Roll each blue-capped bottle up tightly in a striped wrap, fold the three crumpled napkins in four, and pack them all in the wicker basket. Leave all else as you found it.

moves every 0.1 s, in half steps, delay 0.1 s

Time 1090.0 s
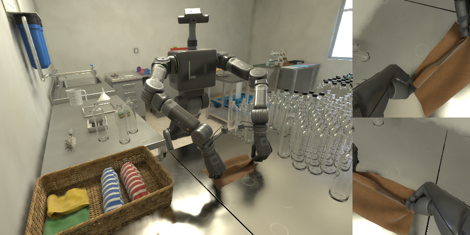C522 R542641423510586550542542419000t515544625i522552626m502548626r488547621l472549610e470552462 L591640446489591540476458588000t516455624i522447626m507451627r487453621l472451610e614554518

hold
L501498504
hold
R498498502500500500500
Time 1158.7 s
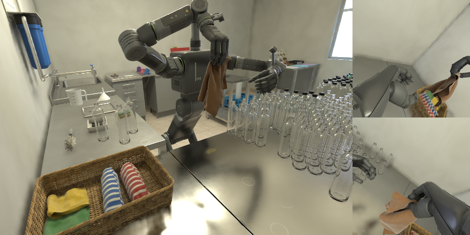C522 R542520442501600499549498413000t514549621i524554626m503556626r487549622l473551609e456501454 L584545455406524477476499597030t515475624i521430625m504429625r488429622l472428609e655545561

R500496498500520502500 L485498505500494500500t500501500i499500500m500501500e502466498
R500496498500516502500 L491498504t500502500i500499500e502472500
L495498503t499504501e499484496
Le500494498
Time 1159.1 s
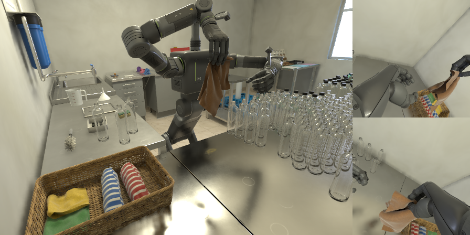C522 R542519441500600500535500406000t514549621i524554626m503556626r487549622l473551609e459498454 L581545455407524473472500596027t515474624i521432625m504431625r488430622l472428609e656538561

hold
R499498504500500500500
hold
hold
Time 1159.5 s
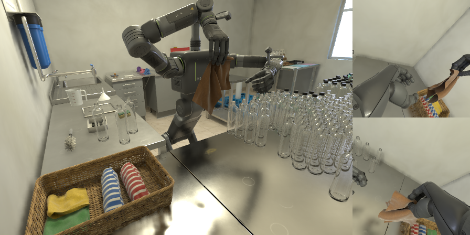C522 R542519441500600500534500406000t514549621i524554626m503556626r487549622l473551609e459498454 L581545455407524473472500596029t515475624i521431625m504431625r488430622l472429609e656538561

hold
hold
hold
hold
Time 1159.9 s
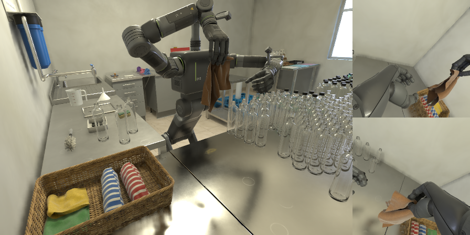C522 R542519441500600500534500406000t514549621i524554626m503556626r487549622l473551609e459498454 L581545455407524473472500596029t515475624i521431625m504431625r488430622l472429609e656538561

hold
hold
hold
hold
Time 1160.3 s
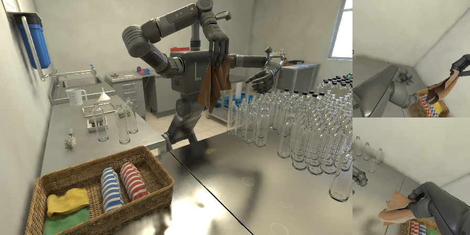C522 R542519441500600500534500406000t514549621i524554626m503556626r487549622l473551609e459498454 L581545455407524473472500596029t515475624i521431625m504431625r488430622l472429609e656538561

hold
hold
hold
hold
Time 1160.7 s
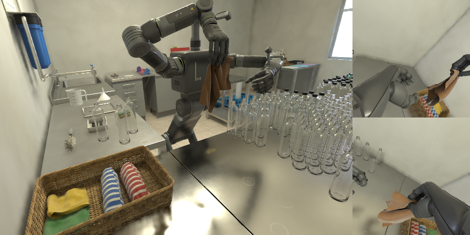C522 R542519441500600500534500406000t514549621i524554626m503556626r487549622l473551609e459498454 L581545455407524473472500596029t515475624i521431625m504431625r488430622l472429609e656538561

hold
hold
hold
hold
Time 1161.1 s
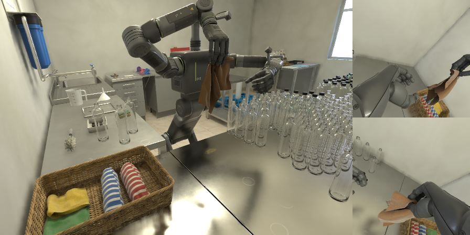C522 R542519441500600500534500406000t514549621i524554626m503556626r487549622l473551609e459498454 L581545455407524473472500596029t515475624i521431625m504431625r488430622l472429609e656538561

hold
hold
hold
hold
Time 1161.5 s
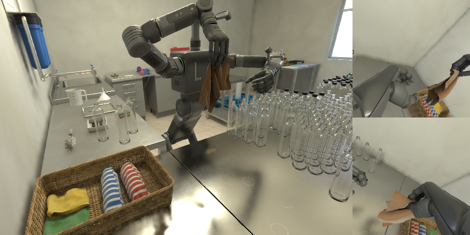C522 R542519441500600500534500406000t514549621i524554626m503556626r487549622l473551609e459498454 L581545455407524473472500596029t515475624i521431625m504431625r488430622l472429609e656538561

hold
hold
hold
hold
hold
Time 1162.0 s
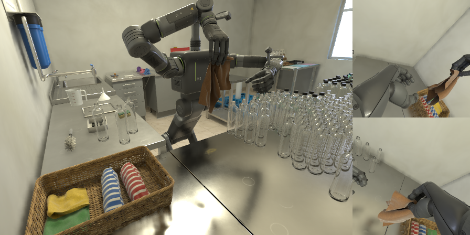C522 R542519441500600500534500406000t514549621i524554626m503556626r487549622l473551609e459498454 L581545455407524473472500596029t515475624i521431625m504431625r488430622l472429609e656538561

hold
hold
R498498502500504498500 L496496501500500498500
R496498503502508498500 L492494500501500496500i500499500r500501500
R495500503504512497500 L489490498501500494500t500496500i500501500m500501500
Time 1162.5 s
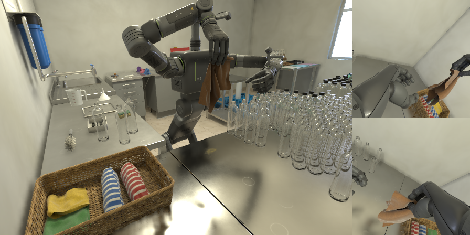C522 R542519441500600500533500406000t514549621i524554626m503556626r487549622l473551609e459498454 L581545455407524473472500596029t515475624i521431625m504431625r488430622l472429609e656537561

R495500503503514495500 L485488497502498491500t500499500l501501500
R495500505503518493500 L483488495502498491500t500497500
R493500506505520493500 L483486495502500489500t500501500m500501500r500501500l500501500e491454484
R491500504505522493500 L483490495502500491500t500497500i500501500e491470484
